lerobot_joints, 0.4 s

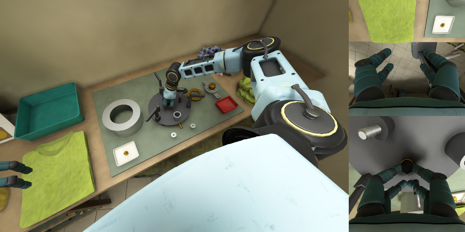R joints 80 54 -109 91 89 -52 -115, 499 -244 74, 10 20 -98, -88 47 1, 16, tips 19 -16 131, 19 16 131, -19 8 128, -19 -7 128. L joints 98 84 -84 132 -79 98 -47, 346 294 313, 0 -3 -100, -11 -99 3, 62, tips 19 39 131, 19 -39 131, -19 -39 131, -19 39 131. Torso joints 780. Base. Head -34 59. Camera 110 -37 664, 43 -29 -86, -56 -83 0
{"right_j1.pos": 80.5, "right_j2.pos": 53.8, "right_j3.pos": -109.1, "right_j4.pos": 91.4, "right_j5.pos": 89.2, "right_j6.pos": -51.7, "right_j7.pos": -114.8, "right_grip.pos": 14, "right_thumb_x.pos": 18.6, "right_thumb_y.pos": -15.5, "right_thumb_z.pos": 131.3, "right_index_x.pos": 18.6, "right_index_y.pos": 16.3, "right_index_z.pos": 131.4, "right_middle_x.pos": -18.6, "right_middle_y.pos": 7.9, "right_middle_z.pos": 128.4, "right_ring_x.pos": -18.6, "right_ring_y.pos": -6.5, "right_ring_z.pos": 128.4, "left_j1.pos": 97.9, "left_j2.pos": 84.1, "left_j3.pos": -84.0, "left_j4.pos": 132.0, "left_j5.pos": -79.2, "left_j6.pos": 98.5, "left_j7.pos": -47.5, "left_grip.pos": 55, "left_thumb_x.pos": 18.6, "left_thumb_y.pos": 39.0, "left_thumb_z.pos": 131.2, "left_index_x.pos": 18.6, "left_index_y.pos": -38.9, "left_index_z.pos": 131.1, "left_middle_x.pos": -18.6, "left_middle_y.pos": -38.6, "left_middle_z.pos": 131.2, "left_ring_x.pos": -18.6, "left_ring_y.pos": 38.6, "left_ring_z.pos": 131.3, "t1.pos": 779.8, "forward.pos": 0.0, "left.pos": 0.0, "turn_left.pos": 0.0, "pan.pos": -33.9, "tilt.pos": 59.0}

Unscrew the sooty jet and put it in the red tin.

{"right_j1.pos": 78.4, "right_j2.pos": 52.4, "right_j3.pos": -105.9, "right_j4.pos": 87.6, "right_j5.pos": 94.9, "right_j6.pos": -56.7, "right_j7.pos": -144.0, "right_grip.pos": 2, "right_thumb_x.pos": 18.6, "right_thumb_y.pos": -15.4, "right_thumb_z.pos": 130.5, "right_index_x.pos": 18.6, "right_index_y.pos": 15.4, "right_index_z.pos": 131.4, "right_middle_x.pos": -18.6, "right_middle_y.pos": 7.7, "right_middle_z.pos": 127.7, "right_ring_x.pos": -18.6, "right_ring_y.pos": -7.3, "right_ring_z.pos": 128.6, "left_j1.pos": 97.9, "left_j2.pos": 84.1, "left_j3.pos": -84.0, "left_j4.pos": 132.1, "left_j5.pos": -79.2, "left_j6.pos": 98.5, "left_j7.pos": -47.4, "left_grip.pos": 56, "left_thumb_x.pos": 18.6, "left_thumb_y.pos": 39.2, "left_thumb_z.pos": 131.2, "left_index_x.pos": 18.6, "left_index_y.pos": -38.4, "left_index_z.pos": 131.2, "left_middle_x.pos": -18.6, "left_middle_y.pos": -38.4, "left_middle_z.pos": 131.2, "left_ring_x.pos": -18.6, "left_ring_y.pos": 38.9, "left_ring_z.pos": 131.3, "t1.pos": 779.9, "forward.pos": -0.1, "left.pos": 0.0, "turn_left.pos": 0.0, "pan.pos": -33.9, "tilt.pos": 59.0}
